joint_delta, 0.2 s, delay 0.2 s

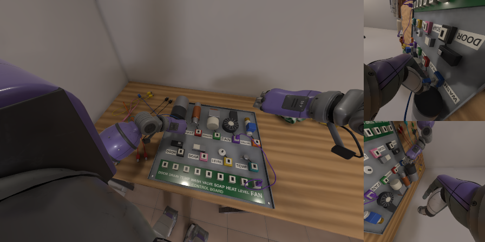R joints 118 57 -113 124 -115 22 149, 473 -73 1122, 74 11 -67, -16 99 -1, 13, tips 15 27 124, 15 67 125, 6 44 74, -10 40 66. L joints 0 36 -8 120 42 -45 -75, 414 213 897, 69 21 -69, -22 97 8, 3, tips 16 -33 124, 16 -58 125, 6 -45 64, -10 -43 57. Torso joints 517. Base. Head 28 52. Camera 95 35 1406, 54 29 -79, 47 -88 0

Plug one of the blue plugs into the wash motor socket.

R500500500500500500500499t500500500i499500500m500499499r500500500 L501503500502504499499497t500497499i500504499m500501502r500501502 B500500500
